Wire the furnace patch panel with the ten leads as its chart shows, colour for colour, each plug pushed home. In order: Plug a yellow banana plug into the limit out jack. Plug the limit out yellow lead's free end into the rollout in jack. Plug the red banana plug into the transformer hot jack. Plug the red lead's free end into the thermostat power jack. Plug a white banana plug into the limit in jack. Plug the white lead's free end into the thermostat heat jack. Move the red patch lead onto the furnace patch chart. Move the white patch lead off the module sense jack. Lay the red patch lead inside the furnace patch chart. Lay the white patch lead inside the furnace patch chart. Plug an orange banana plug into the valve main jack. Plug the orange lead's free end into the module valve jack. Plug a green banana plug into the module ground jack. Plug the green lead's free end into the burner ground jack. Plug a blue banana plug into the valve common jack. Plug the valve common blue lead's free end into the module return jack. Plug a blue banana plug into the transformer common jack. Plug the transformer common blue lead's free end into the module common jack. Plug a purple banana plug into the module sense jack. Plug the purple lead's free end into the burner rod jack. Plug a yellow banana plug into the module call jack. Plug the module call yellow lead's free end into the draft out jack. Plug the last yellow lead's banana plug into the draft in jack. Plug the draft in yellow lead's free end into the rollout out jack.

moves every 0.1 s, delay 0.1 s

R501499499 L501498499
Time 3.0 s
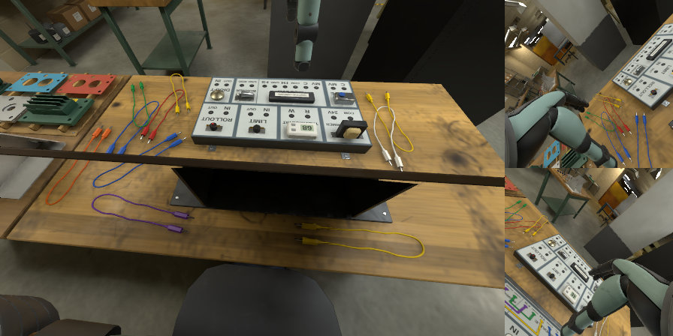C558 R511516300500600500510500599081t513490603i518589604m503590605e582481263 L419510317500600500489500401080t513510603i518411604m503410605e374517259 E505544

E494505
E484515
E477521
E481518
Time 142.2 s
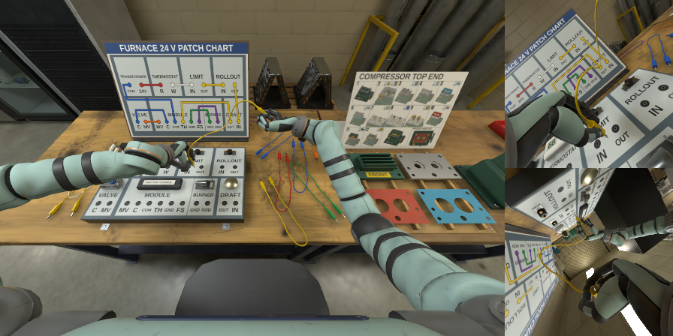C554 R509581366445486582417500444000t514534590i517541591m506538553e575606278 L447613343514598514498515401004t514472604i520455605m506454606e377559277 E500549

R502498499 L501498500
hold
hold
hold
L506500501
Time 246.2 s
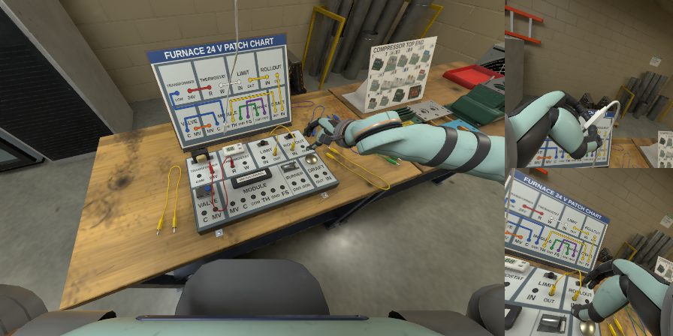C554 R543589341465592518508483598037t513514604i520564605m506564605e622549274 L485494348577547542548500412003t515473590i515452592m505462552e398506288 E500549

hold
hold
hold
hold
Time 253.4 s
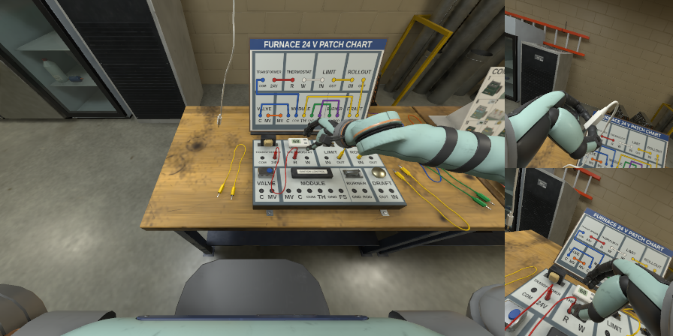C554 R543589341465592518508483598037t513514604i520564605m506564605e622549274 L487493348577547542548500412003t515473591i515452592m505462552e400505289 E500549

hold
hold
hold
hold
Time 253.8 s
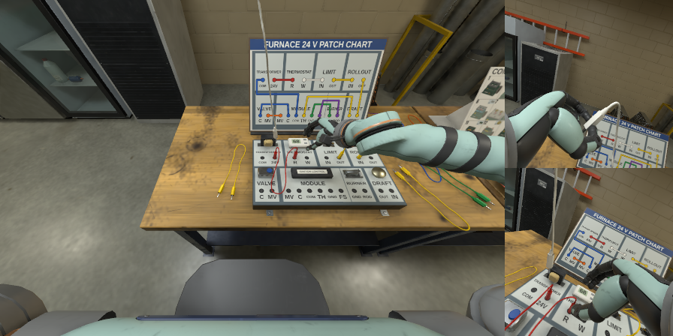C554 R543589341465592518508483598037t513514604i520564605m506564605e622549274 L487493348577547542548500412003t515473591i515452592m505462552e400505289 E500549

hold
hold
hold
hold
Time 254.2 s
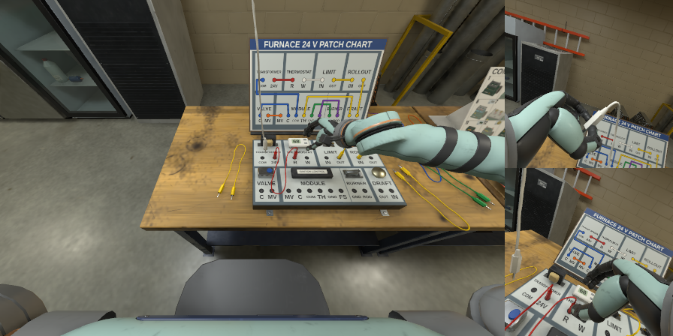C554 R543589341465592518508483598037t513514604i520564605m506564605e622549274 L487493348577547542548500412003t515473591i515452592m505462552e400505289 E500549

hold
hold
hold
hold
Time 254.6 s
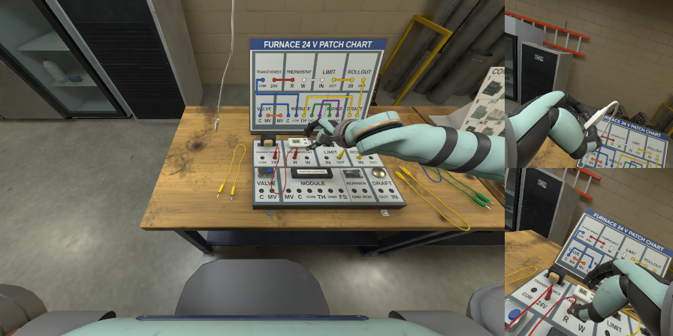C554 R543589341465592518508483598037t513514604i520564605m506564605e622549274 L487493348577547542548500412003t515473591i515452592m505462552e400505289 E500549

hold
hold
hold
hold
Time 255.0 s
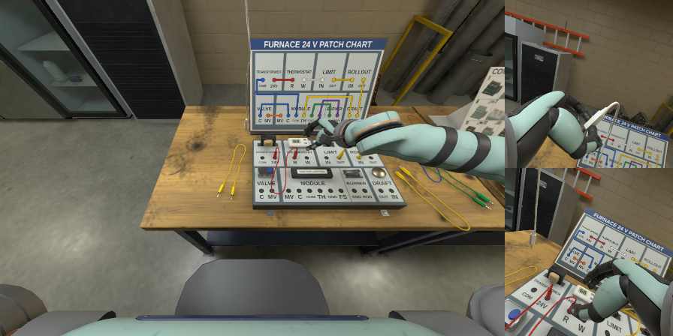C554 R543589341465592518508483598037t513514604i520564605m506564605e622549274 L487493348577547542548500412003t515473591i515452592m505462552e400505289 E500549

hold
hold
hold
hold
